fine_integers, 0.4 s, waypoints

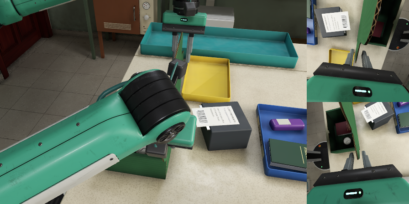R 727 -127 184, -1 53 -85, 100 -1 -1, 26. L 726 189 194, 0 -21 -98, -100 1 0, 25. Camera 778 -504 586, -15 77 -63, 98 18 0
72690,-12728,18446,-19154,-18937,-5293,2618,72644,18859,19355,21015,-21148,2196,2549

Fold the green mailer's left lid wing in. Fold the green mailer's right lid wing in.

72532,-12782,18639,-19151,-18946,-5303,2618,72435,18877,19537,21013,-21146,2196,2549
